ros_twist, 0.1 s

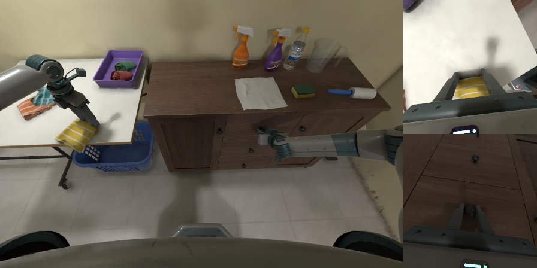R 676 -324 656, 76 3 -65, -4 100 1, 34. L 596 479 843, 0 0 -100, -45 -89 0, 70. Base. Head 0 56. Camera 127 1 1444, 56 0 -83, 0 -100 0

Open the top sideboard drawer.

right_twist: {linear: {x: -0.024, y: 0.001, z: -0.001}, angular: {x: 0.00, y: 0.00, z: 0.00}}
right_gripper: {position: 0.024}
left_twist: {linear: {x: 0.000, y: 0.000, z: 0.000}, angular: {x: 0.00, y: 0.00, z: 0.00}}
left_gripper: {position: 0.070}
cmd_vel: {linear: {x: 0.000, y: 0.000}, angular: {z: 0.00}}
head: {pan: 0.00, tilt: 0.00}
